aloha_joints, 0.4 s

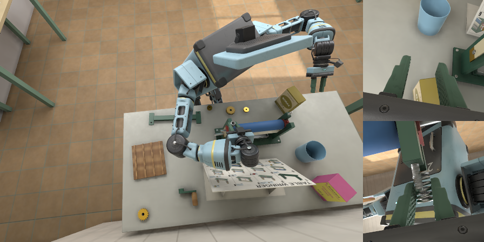R joints 111 51 -67 98 -29 112 -80, 360 -215 1133, -73 41 -54, -49 -87 0, 22. L joints 136 81 -89 131 -93 57 25, 479 283 1126, 66 -38 -64, -50 -87 0, 36. Torso joints 418. Base. Camera 473 -591 1962, -31 21 -93, 59 81 -2
[2.368, 1.422, -1.552, 2.286, -1.624, 1.001, 0.441, 0.33, 1.937, 0.887, -1.172, 1.717, -0.502, 1.946, -1.396, 0.20, 0.418, 0.000, 0.000, 0.000]

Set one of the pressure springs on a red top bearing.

[2.368, 1.422, -1.552, 2.286, -1.624, 1.001, 0.441, 0.33, 1.901, 0.896, -1.177, 1.737, -0.540, 1.926, -1.414, 0.17, 0.418, 0.000, 0.000, 0.000]
